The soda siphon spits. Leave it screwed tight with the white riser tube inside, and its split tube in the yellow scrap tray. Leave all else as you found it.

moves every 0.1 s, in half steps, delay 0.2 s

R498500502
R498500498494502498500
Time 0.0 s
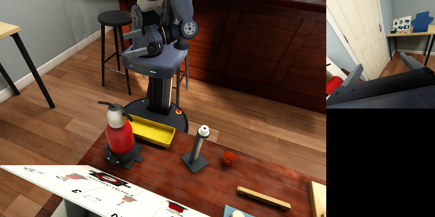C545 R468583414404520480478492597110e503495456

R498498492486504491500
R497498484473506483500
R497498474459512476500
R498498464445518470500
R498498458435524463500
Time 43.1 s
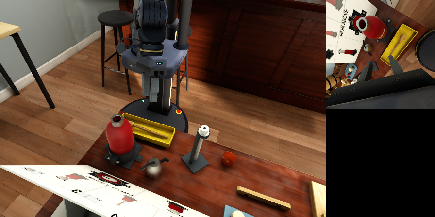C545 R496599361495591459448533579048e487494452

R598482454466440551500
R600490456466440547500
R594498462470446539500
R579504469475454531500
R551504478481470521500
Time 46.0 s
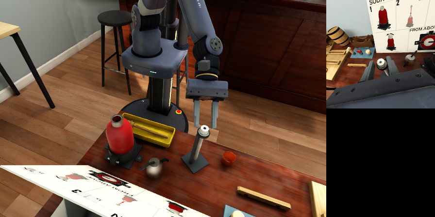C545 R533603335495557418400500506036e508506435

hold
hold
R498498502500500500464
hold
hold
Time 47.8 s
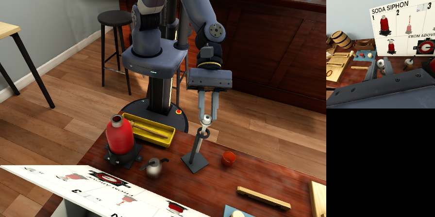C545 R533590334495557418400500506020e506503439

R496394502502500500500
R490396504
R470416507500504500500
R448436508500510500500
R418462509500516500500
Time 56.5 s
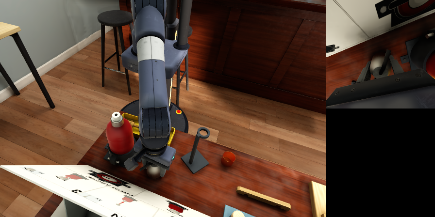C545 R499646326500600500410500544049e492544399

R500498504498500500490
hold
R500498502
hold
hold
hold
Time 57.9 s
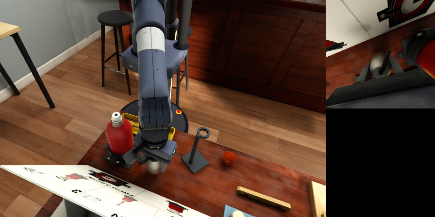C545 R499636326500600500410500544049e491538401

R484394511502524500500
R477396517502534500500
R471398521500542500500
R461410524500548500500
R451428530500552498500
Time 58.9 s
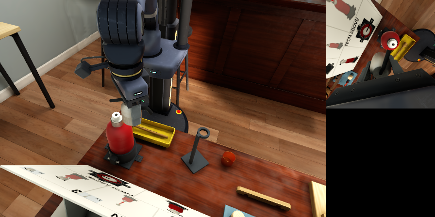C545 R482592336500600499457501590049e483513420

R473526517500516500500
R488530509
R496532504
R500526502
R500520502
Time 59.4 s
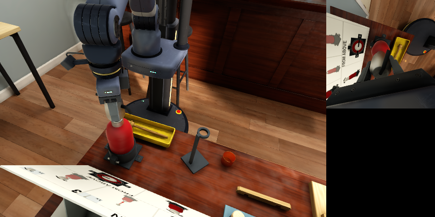C545 R471597342500600500480500598049e478511423

R500512504
R500506502
hold
hold
R500502502498516500500
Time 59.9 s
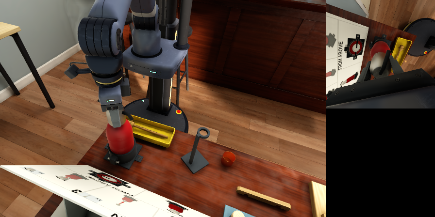C545 R471602342500600500480500598049e478512421

R500502502498536500500
R500502502498566500500
R500502502498594500500
R500502502498606498500
R500502502498608498500
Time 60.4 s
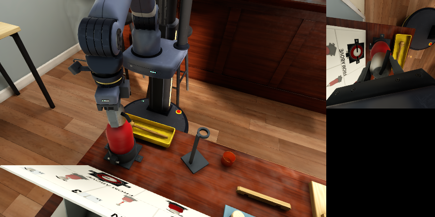C545 R471602342500600500507500600049e478512421

R500502502498608498500
R500502502498608498500
R500502502500608498500
R500502502500608498500
R500502502500608498500
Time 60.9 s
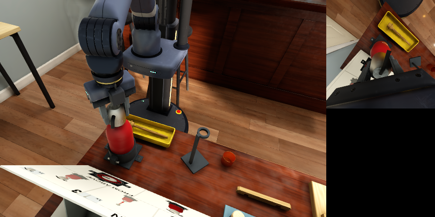C545 R472603342500600500588500548049e478512421

R500502502500606498500
R500502502498610498500
R500502500498610498500
R500502500498608496500
R500502500498608496500
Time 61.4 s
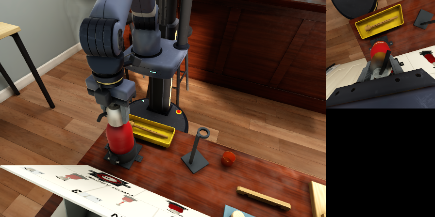C545 R472603342499600500588501452049e478512421

R500502500498608496500
R500502500498608498500
R498502500496608498500
R498502500496608498500
R498502500496608498500
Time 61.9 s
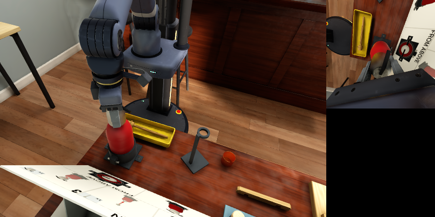C545 R472603342499600501507501400049e478513421

R498502500496608500500
R498502502498608500500
R498502502498606500500
R498502502498592500500
R498502502498572500500
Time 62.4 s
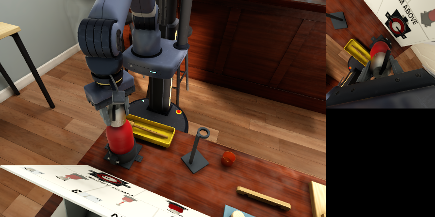C545 R472603342501600501420501441049e478513421

R498502502498540500500
hold
hold
R498500502500502500512
R498494502500498500500
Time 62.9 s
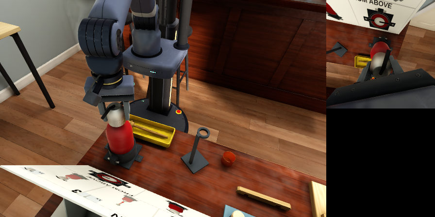C545 R472603342501600500401500489049e478512421

R498468504500484500500
R500438504500470502500
R500424504500464502500
R500430504500456500500
R500458504500432500500
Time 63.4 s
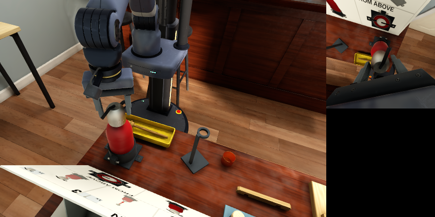C545 R471598342500600500402500482061e478511423

R500486502500406500500
R500498502500394500500
R498498502500392502500
R498498502500390502500
R500498502500392500500
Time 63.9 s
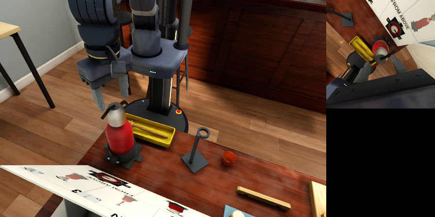C545 R472587342500600500432500427061e478509425

R500498504500392500500
R498498504500392502500
R500498502500392502500
R500500502500392500500
R500500502500394500500
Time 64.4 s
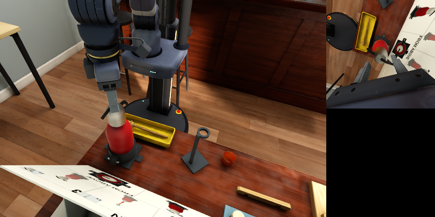C545 R471587342500600500537500407061e478509425

R498498502500394502500
R500498502500392502500
R500498504500392502500
R498498504500394500500
R498498502500392500500
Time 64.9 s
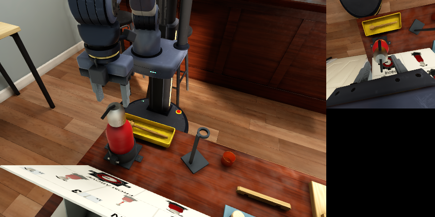C545 R472587342500600500599500484061e479509425

R498498502500392502500
R500498502500392502500
R500498502500392502500
R500498502500392500500
R500498504500390500500
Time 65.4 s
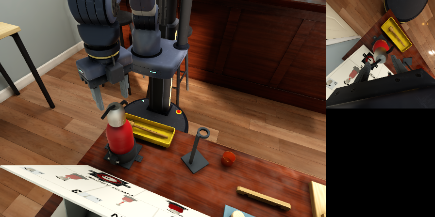C545 R471587342500600500566500575061e478509425

R498500504500392502500
R498498502498394502500
R500498502500392500500
R500498502500392500500
R500506502500396502500
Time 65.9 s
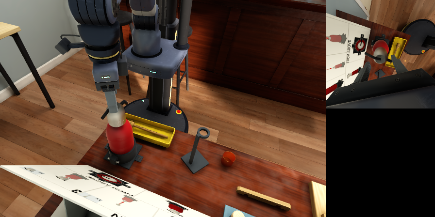C545 R471587342500600500470500596061e478509425

R498540502500420502500
R500574502500446500500
R498576502500458500500
R498554502498462500500
R500526502498478500500
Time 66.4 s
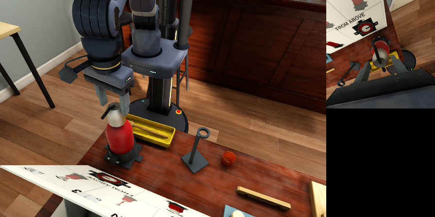C545 R472595342500600501410500545061e478511423

hold
hold
R498496502500500500460
R498498502500500500460
R500498502500500500460
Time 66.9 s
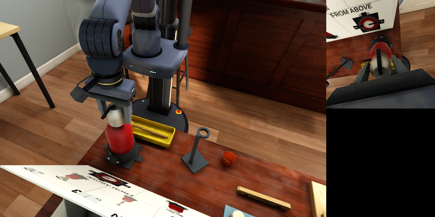C545 R472603342500600500404500528061e478512421

R500498504500500500460
R500498504500506500490
R500498504500528500490
R500498504500554500490
R500498504500582498500
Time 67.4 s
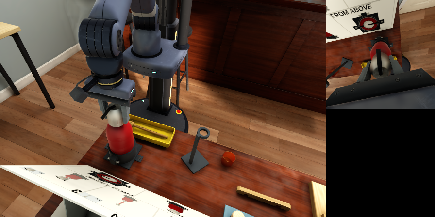C545 R472603342500600500404500529049e478512421

R500498504500602498500
R500498502500608498500
R500498502498610498500
R500498502498610498500
R500498502498612498500
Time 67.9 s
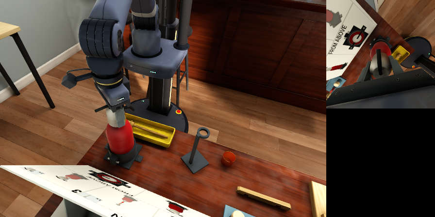C545 R471603342499600501452499588049e478513421

R500498502498610498500
R500498502498610498500
R500498502496608498500
R500498500496610498500
R500498500498612498500
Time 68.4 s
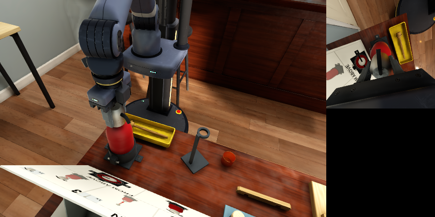C545 R471603342500600501552499586049e478513421

R500498500498612500500
R500498500498610500500
R500498500498610500500
R498498500498612500500
R498498500498612498500
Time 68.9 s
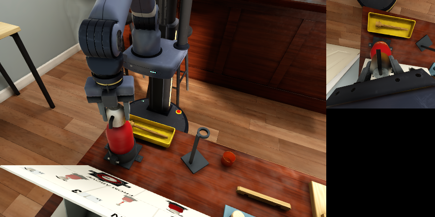C545 R472603342500600501600500499049e478513421

R498498500498610498500
R498498500498610500500
R498498500498610500500
R498498500498610498500
R498498502498610498500
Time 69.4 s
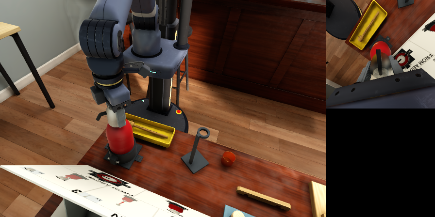C545 R472603342500600501549501413049e478513421

R498498502498610500500
R498498502498612500500
R498498502498610500500
R498498502498610500500
R498498502498608500500
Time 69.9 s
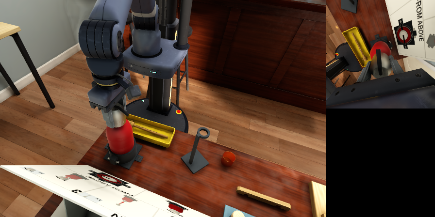C545 R472603342500600501450501414049e478513421

R498498502498592500500
R498498502498570500500
R498498502498540500500
R498498502498512500500
hold
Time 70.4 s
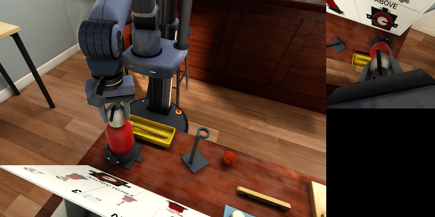C545 R472603342500600501401500485049e478513420

hold
R498498504498500500512
hold
hold
R500498502
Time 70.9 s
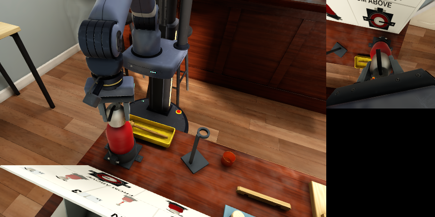C545 R471603342500600500400500490053e478513421

R500482502500490500500
R500452502500476500500
R500430504500466500500
R500424504500460500500
R500442502500444502500
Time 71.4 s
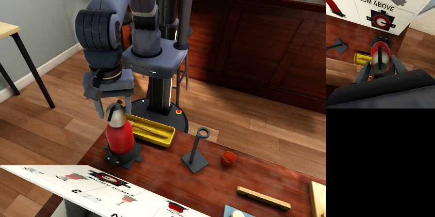C545 R471597342500600500402500479061e478511422

R500472502500418502500
R500494502500398500500
R498498502500392500500
R498498504500392500500
R500498504500392502500
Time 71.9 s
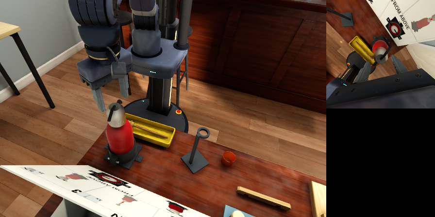C545 R472587342500600500440500420061e479509425

R500498502500392502500
R500498502500390500500
R498500502500392500500
R498500504500392502500
R500498504500390502500
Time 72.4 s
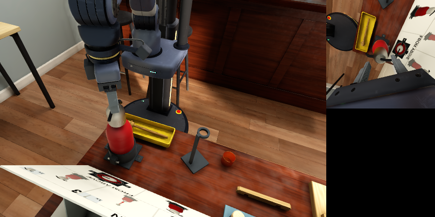C545 R472587342500600500536500407061e479509425

R500498502500394500500
R500498502500392500500
R498498502500390502500
R500498502500392502500
R500498502500392500500
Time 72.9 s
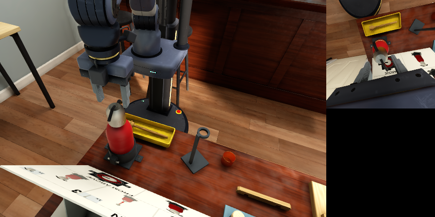C545 R472587342500600500598500482061e478509425

R500498502500392500500
R498498504500392502500
R498498504500392502500
R500498502500392502500
R500498502500392500500
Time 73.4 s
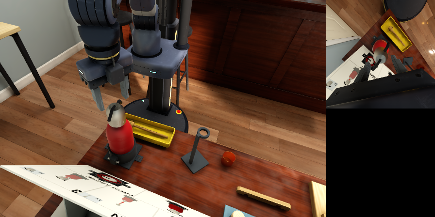C545 R472587342500600500567500574061e478509425

R500498502500392500500
R498498502500390502500
R498500502500392502500
R500500504500392500500
R500498504500392500500
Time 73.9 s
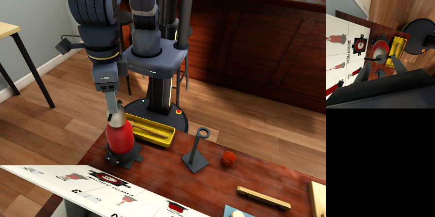C545 R472587342500600500471500596061e479509425

R498520502498406500500
R498560500498436500500
R500578502500454500500
R500564502500460502500
R500540502498470502500
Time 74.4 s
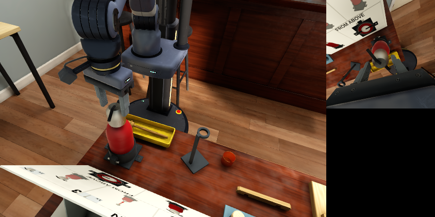C545 R471596342500600500411500546061e478510423

R500516502500486500500
hold
hold
R498498504498500500460
R498498504498500500460
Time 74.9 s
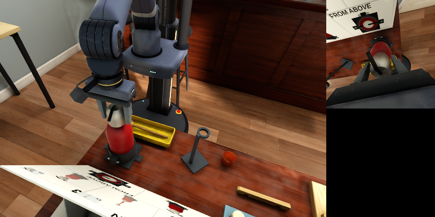C545 R472603342500600501404500529061e478513421

R500498502500500500460
R498498502500502500490
R500498502500516500490
R498498502500540500490
R500498502500568498500
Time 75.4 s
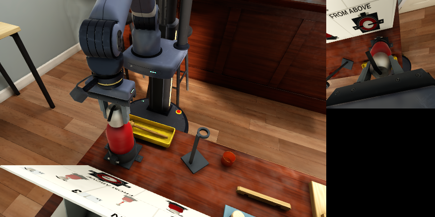C545 R472603342500600500405500531049e478512421

R498498502500592498500
R500498502500604498500
R500498502500612498500
R500498502498610498500
R500498502498608498500
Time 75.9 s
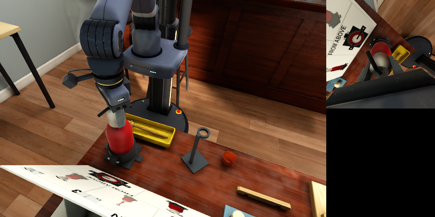C545 R472603342499600500454499589049e478512421

R500498502498610496500
R500498502498608496500
R498498502498612498500
R498498502498612498500
R498498502498610498500
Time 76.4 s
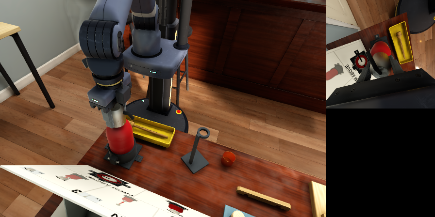C545 R472604342500600501543499590049e478513421

R498498502498610498500
R500498502498608500500
R500498502498610500500
R500498502498612498500
R498498502498610498500
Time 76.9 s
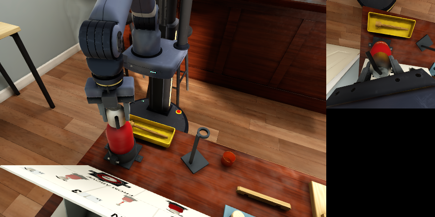C545 R472604342500600501600500499049e478513421

R498498502498608498500
R500498502498610500500
R500498502498612500500
R500498502498610500500
R498498502498610500500
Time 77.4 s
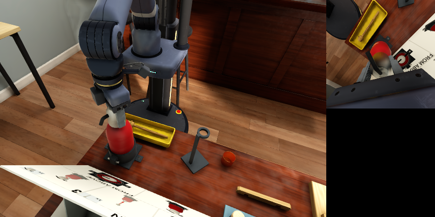C545 R472604342500600501549501413049e478513420

R498498502496612500500
R498498502496612500500
R500498502498608500500
R500498502498608500500
R500498502496608500500
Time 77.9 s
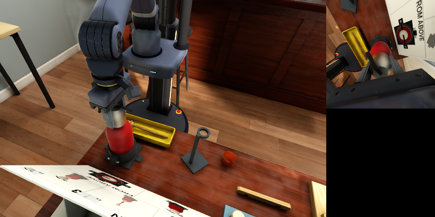C545 R472604342500600501450501414049e478513420

R498498502498600500500
R498498502498582500500
R498498502498556500500
hold
R500498502498504500500
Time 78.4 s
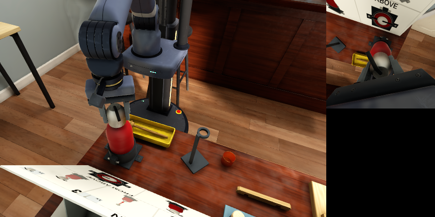C545 R472604342500600501401500484049e478513421

hold
hold
R498498502498500500512
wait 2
R500498502
R500482502500492500500
